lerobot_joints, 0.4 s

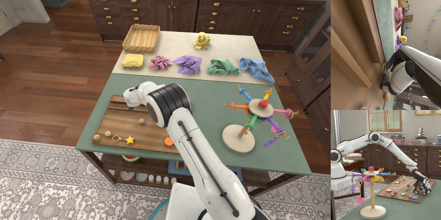R joints -46 62 73 -91 73 47, 671 315 793, 11 -73 -68, 99 14 1, 9, tips 24 45 154, 25 88 156, 9 62 106, -14 57 94, -31 56 85. Torso joints 523. Base. Camera 14 177 1587, 60 15 -79, 25 -97 0
{"j1.pos": -45.9, "j2.pos": 62.1, "j3.pos": 72.7, "j4.pos": -91.0, "j5.pos": 73.2, "j6.pos": 46.9, "grip.pos": 7, "thumb_x.pos": 23.7, "thumb_y.pos": 44.5, "thumb_z.pos": 154.1, "index_x.pos": 25.0, "index_y.pos": 88.1, "index_z.pos": 155.5, "middle_x.pos": 8.9, "middle_y.pos": 61.7, "middle_z.pos": 105.5, "ring_x.pos": -14.1, "ring_y.pos": 57.0, "ring_z.pos": 93.8, "little_x.pos": -30.5, "little_y.pos": 55.5, "little_z.pos": 84.8, "t1.pos": 523.0, "forward.pos": 0.0, "left.pos": 0.0, "turn_left.pos": 0.0}

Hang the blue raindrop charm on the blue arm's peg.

{"j1.pos": -45.7, "j2.pos": 62.6, "j3.pos": 72.6, "j4.pos": -90.8, "j5.pos": 73.2, "j6.pos": 46.6, "grip.pos": 1, "thumb_x.pos": 24.7, "thumb_y.pos": 49.5, "thumb_z.pos": 155.0, "index_x.pos": 25.0, "index_y.pos": 84.0, "index_z.pos": 156.6, "middle_x.pos": 8.9, "middle_y.pos": 61.7, "middle_z.pos": 105.7, "ring_x.pos": -14.0, "ring_y.pos": 57.2, "ring_z.pos": 94.0, "little_x.pos": -30.2, "little_y.pos": 55.6, "little_z.pos": 84.9, "t1.pos": 522.7, "forward.pos": 0.0, "left.pos": -0.1, "turn_left.pos": 0.0}
